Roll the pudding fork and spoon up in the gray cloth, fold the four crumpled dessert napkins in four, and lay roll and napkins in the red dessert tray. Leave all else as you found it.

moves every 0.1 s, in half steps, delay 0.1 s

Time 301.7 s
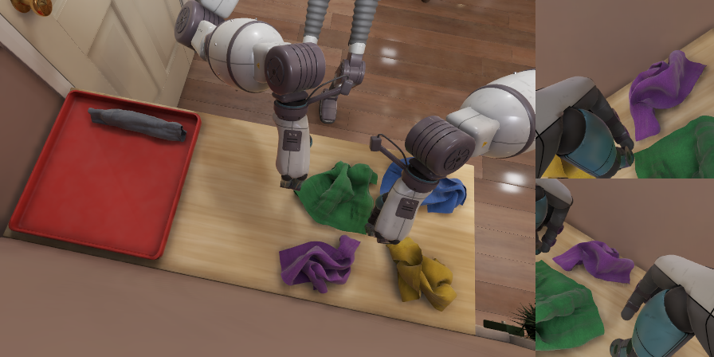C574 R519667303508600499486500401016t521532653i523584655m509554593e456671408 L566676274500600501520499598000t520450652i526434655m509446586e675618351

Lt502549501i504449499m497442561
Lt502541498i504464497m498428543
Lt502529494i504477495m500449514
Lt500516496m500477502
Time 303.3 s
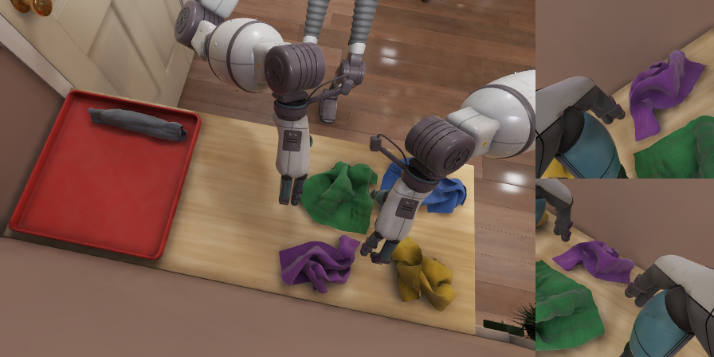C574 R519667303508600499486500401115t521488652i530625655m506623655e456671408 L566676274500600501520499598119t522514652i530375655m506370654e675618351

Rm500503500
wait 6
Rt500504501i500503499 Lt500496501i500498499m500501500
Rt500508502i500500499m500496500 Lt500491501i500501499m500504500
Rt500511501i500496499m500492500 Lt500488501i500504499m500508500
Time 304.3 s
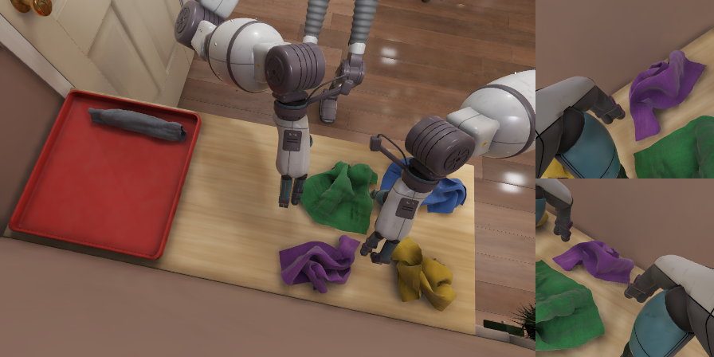C574 R519667303508600499486500401119t521487652i530625655m506631655e456671408 L566676274500600501520499598119t522513652i530375655m506370654e675618351

Rt500512500i500494499m500490500 Lt500488501i500505499m500510500
Rt500511500i500494499m500489500 Lt500489500i500505498m500511500
Rt500510500i500494499m500489500 Lt499489500i500507499m500511500
Rt500510500i500492500m500489500 Lt499489500i500508500m500511500
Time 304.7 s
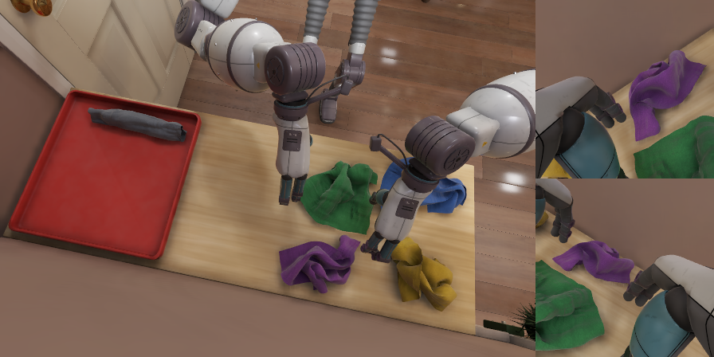C574 R519667303508600499486500401097t522501653i530617655m506620654e456671408 L566676274500600501520499598098t522499653i530382655m506380654e675618351

Rt500511500i500490500m500489500 Lt500489500i500510500m500511500
Rt500511500i500489500m500489500 Lt500488500i500511500m500511500
Rt500510500i500489500m500489500 Lt500490500i500511500m500512500
Rt500509500i500489500m500488500 Lt500491500i500511500m500512500
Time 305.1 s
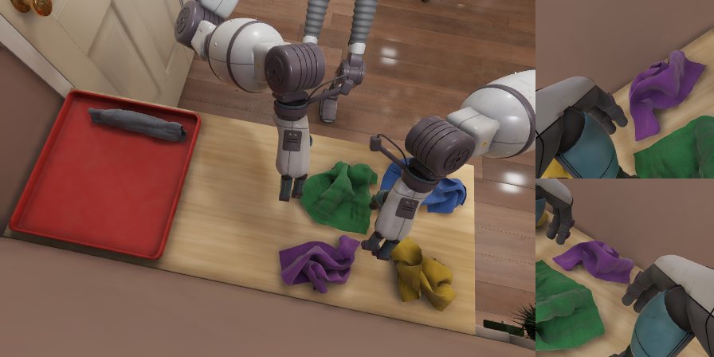C574 R519667303508600499486500401073t522513653i529607655m506607655e456671408 L566676274500600501520499598072t521486653i530394654m506394654e675618351

Rt500508500i500489500m500488500 Lt500492500i500511500m500512500
Rt500508500i500489500m500488500 Lt500492500i500511500m500511500
Rt500509500i500488500m500489500 Lt500492500i500511500m500511500
Rt500508500i500495500m500495500 Lt500492500i500506500m500505500
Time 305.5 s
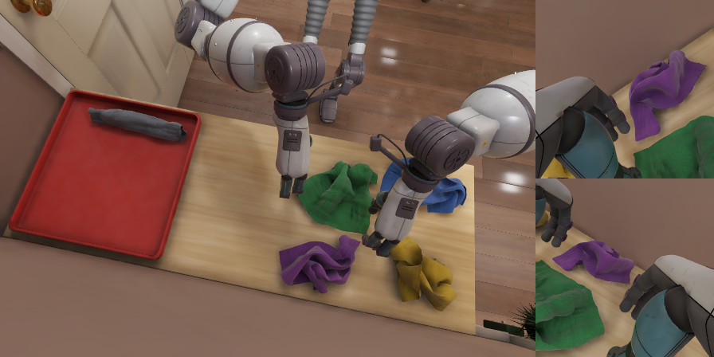C574 R519667303508600499486500401048t522523653i529593655m506592655e456671408 L566676274500600501520499598047t521475653i530407655m506408654e675618351

Rt500503500i500495500m500496500 Lt500498500i500505500m500505500
Rt500503500 Lt500497500i500504500
Rt500505499i500494499m500497499 Li500502500m500501500
Rt500501500i500499500m500499500 Lt501489497i500507498m500504499
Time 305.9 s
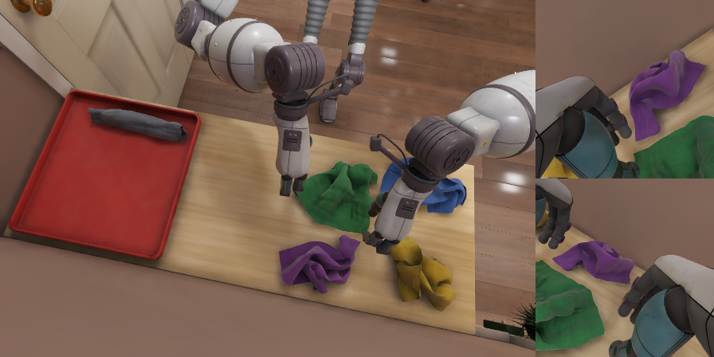C574 R519667303508600499486500401035t522530653i529585655m506585655e456671408 L566676274500600501520499598034t521470653i530415655m506416654e675618351

Rt500501500 Lt500499500i500501500m500500501
Rt500499500 Lt501493498i500505499m500503499
Lt500504501i500497501m500499500
Lt500503501
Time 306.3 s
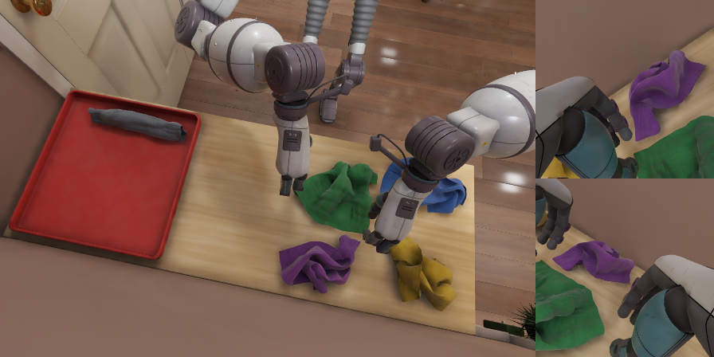C574 R519667303508600499486500401031t522532653i529584655m506584655e456671408 L566676274500600501520499598024t522463652i530420654m506418654e675618351

L498502501
hold
hold
hold
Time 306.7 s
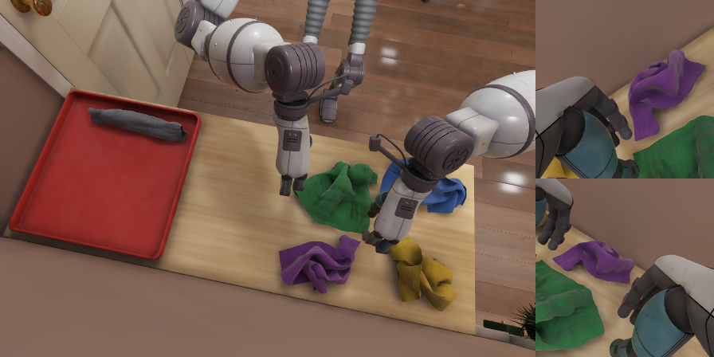C574 R519667303508600499486500401032t522532653i529584655m506584655e456671408 L566677274500600501520499598030t521467653i530417654m506417654e675619351

hold
L498500501
L498502501
L498502501
hold
L498500501498498501500
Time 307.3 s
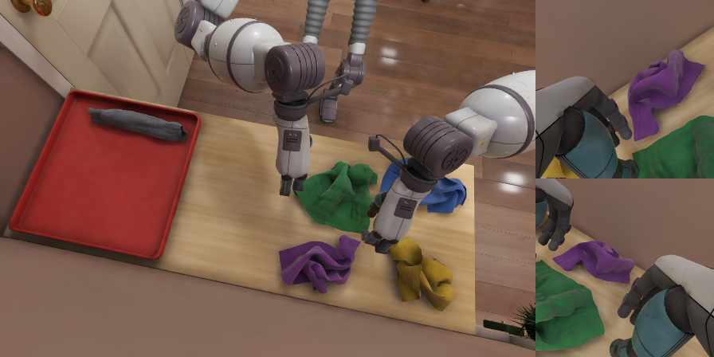C574 R519667303508600499486500401032t522532653i529584655m506584655e456671408 L566677274500600501520499598030t521467653i530417654m506417654e675619351

L498502501
hold
L500502500
L498502501
hold
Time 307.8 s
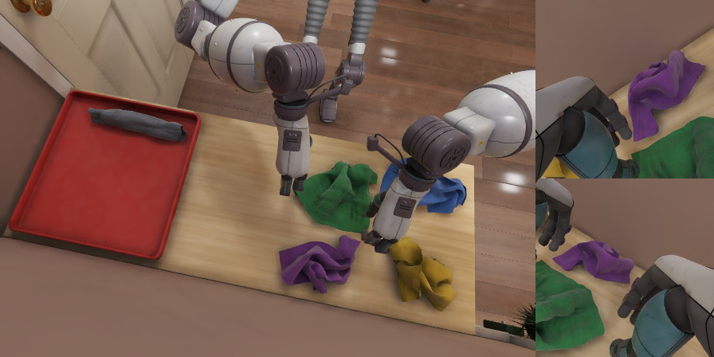C574 R519667303508600499486500401032t522532653i529584655m506584655e456671408 L566677274499600500519500598030t521467653i530417654m506417654e675619351

L498502501
L500502500
hold
L500502500499500498500
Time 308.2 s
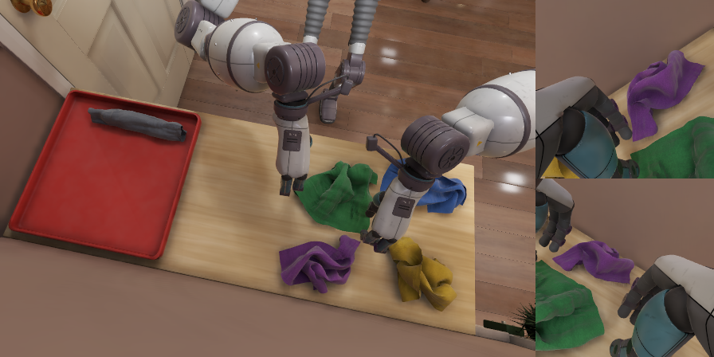C574 R519667303508600499486500401032t522532653i529584655m506584655e456671408 L565678274499600500519500598030t521467653i530417654m506417654e674619351

L498504501
L498504501
L500504500
L500504500
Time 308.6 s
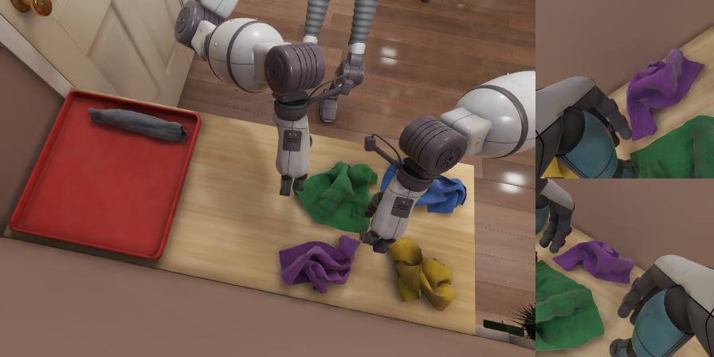C574 R519667303508600499486500401032t522532653i529584655m506584655e456671408 L565678274500600500519500598030t521467653i530417654m506417654e674620351

L500508500
L498514501
L498520501
L498522501
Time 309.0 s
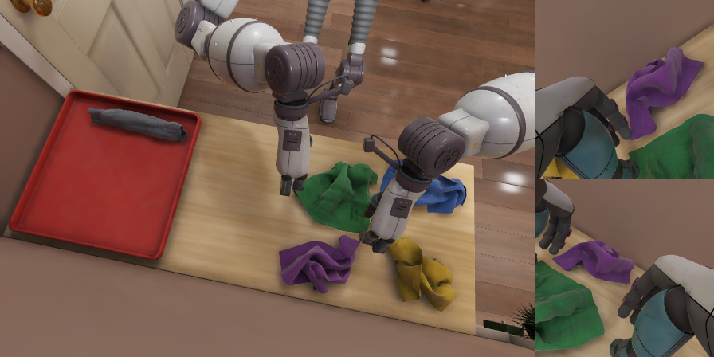C574 R519667303508600499486500401032t522532653i529584655m506584655e456671408 L565680274500600500519500598030t521467653i530417654m506417654e674621351

L500524500
L500524500
L500526500
L500522500
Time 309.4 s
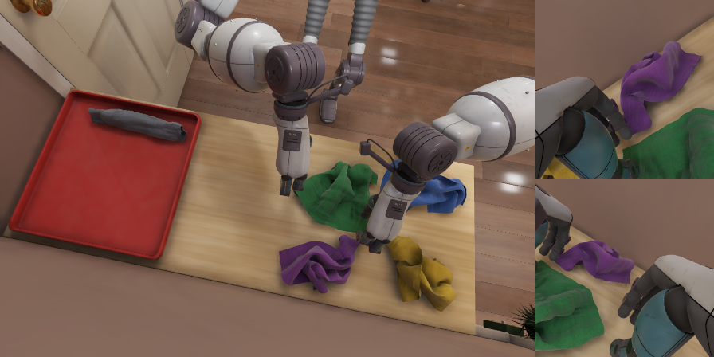C574 R519667303508600499486500401032t522532653i529584655m506584655e456671408 L565685274500600500519500598030t521467653i530417654m506417654e673623352

L500518500
L500510500e500498500
hold
hold
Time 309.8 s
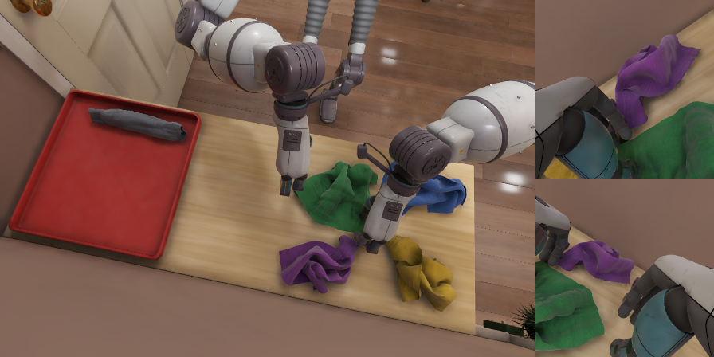C574 R519667303508600499486500401032t522532653i529584655m506584655e456671408 L565688274500600500519500598030t521467653i530417654m506417654e673624352

L502500499
hold
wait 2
L500502500
L500506500
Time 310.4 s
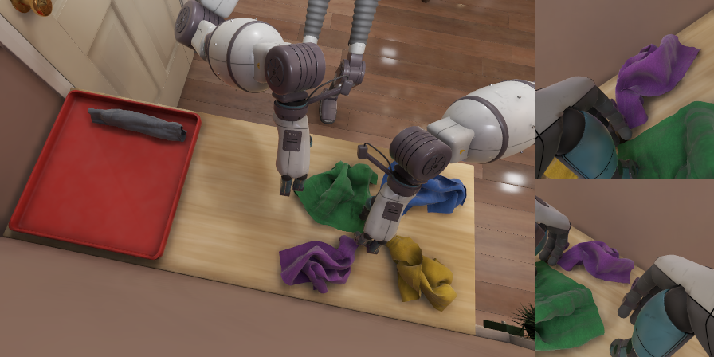C574 R519667303508600499486500401032t522532653i529584655m506584655e456671408 L565688274500600500519500598030t521467653i530417654m506417654e673624352

L500510500
L500510500
L500512500
hold
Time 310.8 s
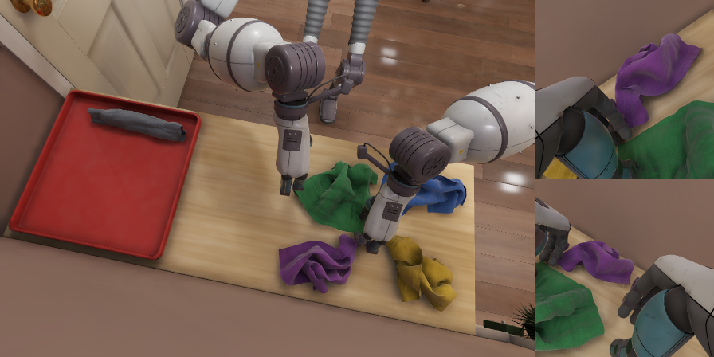C574 R519667303508600499486500401032t522532653i529584655m506584655e456671408 L565689274500600500519500598030t521467653i530417654m506417654e673625352

hold
L500510500
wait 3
Lt500497500i500501501m500501501
Lt500494500i500504500m500504500
Li500505500
Lt500494500i500506500m500505500
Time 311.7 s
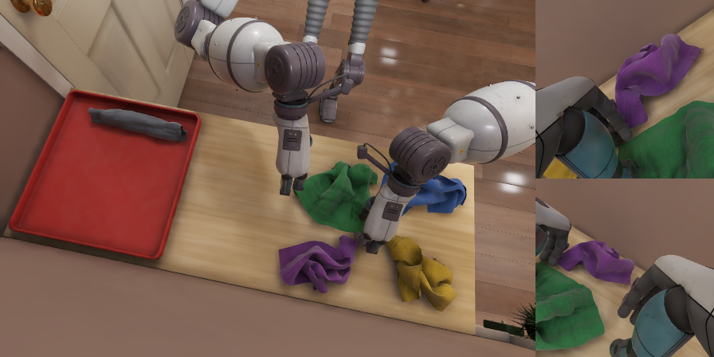C574 R519667303508600499486500401032t522532653i529584655m506584655e456671408 L565689274500600499519501598028t521466653i530418655m506418655e673625352

Lt501494500i500505500m500505500
Lt501494500i500505500
Lt501493499i500506500m500505500
Lt501492499i500506500m500505500
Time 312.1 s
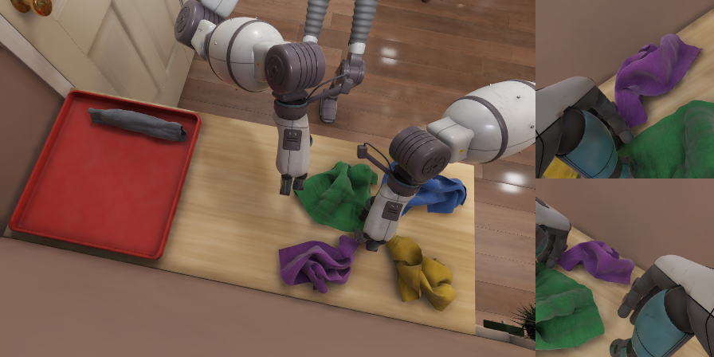C574 R519667303508600499486500401032t522532653i529584655m506584655e456671408 L565689274500600500519500598019t521463654i530424655m506424654e673625352

L501510497t500491499i500506500m500505500
Li500507499m500505500
Lt500494499i500507499m500505500
L501510502t500495500i500507499m500505500
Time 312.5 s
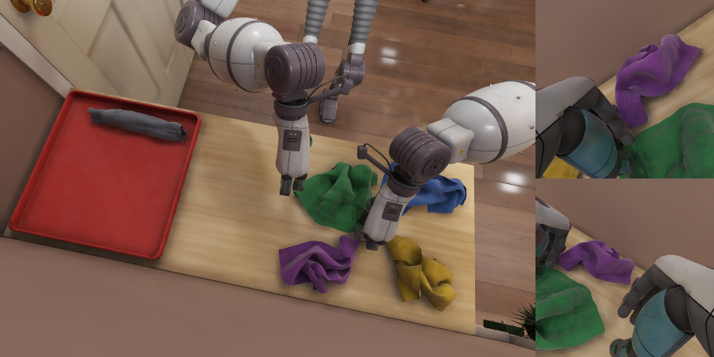C574 R519667303508600499486500401032t522532653i529584655m506584655e456671408 L565689274500600500519500598006t521456653i530430655m506430654e673625352

Lt500495500i500505500m500505500
Lt500495500i500504500m500505500
Lt500494500i500504500m500505500
L501512497t500492499m500504500
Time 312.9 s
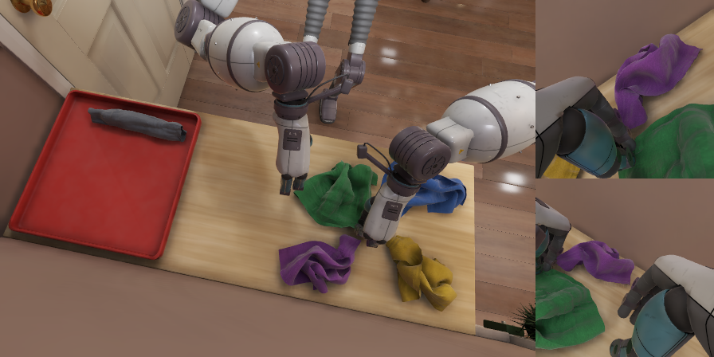C574 R519667303508600499486500401032t522532653i529584655m506584655e456671408 L565689274500600500519500598000t521453654i530437655m506436655e673625352

Lt501495499m500501500
Lt502485495i499508497m500504498
L502510499t503475491i499514494m501507496
Lt504469487i499518492m501509495
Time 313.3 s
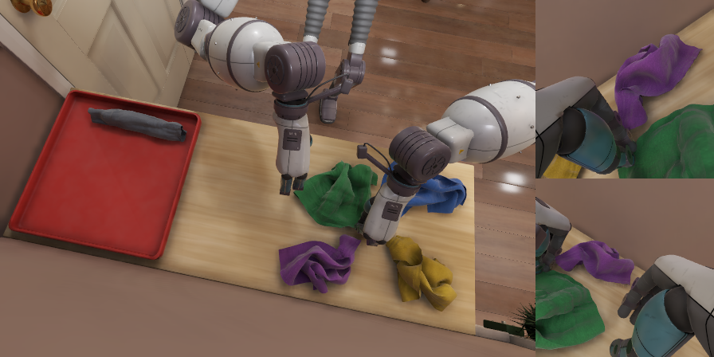C574 R519667303508600499486500401032t522532653i529584655m506584655e456671408 L565689274500600500519500598000t520451654i530439654m506439654e673625352

hold
L501510497t505472488
hold
hold
L502510499
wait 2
L504498499
L506492498500502500500
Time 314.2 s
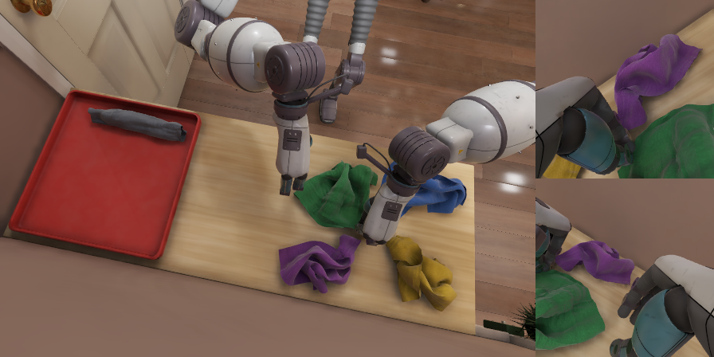C574 R519667303508600499486500401032t522532653i529584655m506584655e456671408 L565689274500600500519500598000t519449653i528438655m506441653e673625352

L506482498
L506474498500502500500
L504468499500502500500
L504468499500504500500
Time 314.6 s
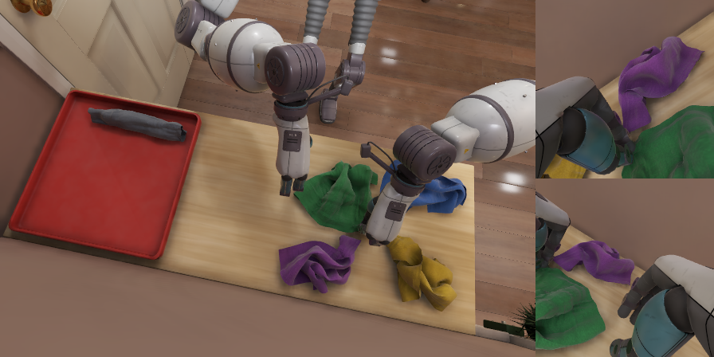C574 R519667303508600499486500401032t522532653i529584655m506584655e456671408 L566686274500600500520500598000t519449653i528438655m506441653e674624352

L506470498
L508472497503504501500
L510474498t502499500i502498500m500495501e511480500
L514476497501504502500t502500499i502497500m499494501
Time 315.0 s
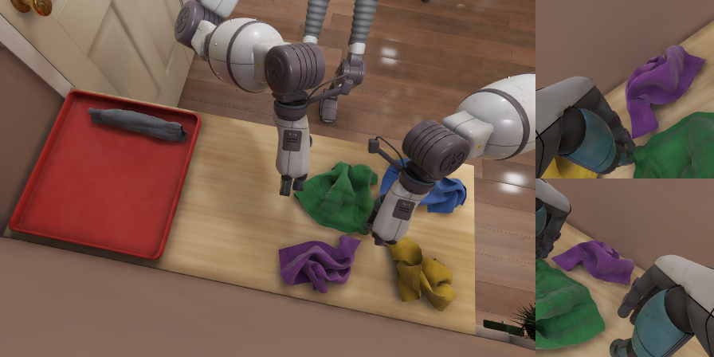C574 R519667303508600499486500401032t522532653i529584655m506584655e456671408 L567680273500600500522500597000t519449653i528438655m506441653e676621352

L519476495501504502500i502497500
L523480494501504502500t501498499i501500500m499498501
L526476490501504504500t501496499i500502499
L529478492501504504500m500501500
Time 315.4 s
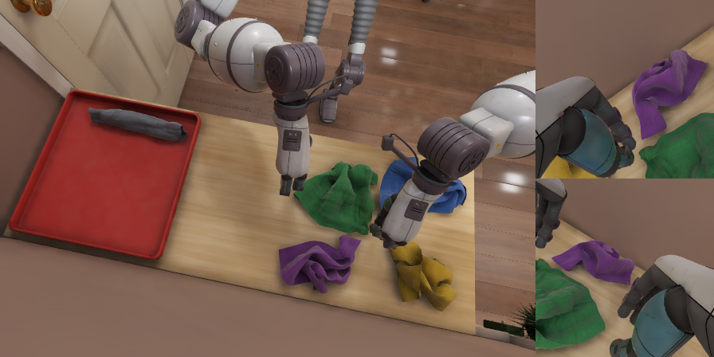C574 R519667303508600499486500401032t522532653i529584655m506584655e456671408 L570675272499600501525500597000t520450653i530434655m505435654e679618353

L532478488502504506500
L531480491502504506500
L533480490502504506500m501501499
L531482491501504504500e526486512
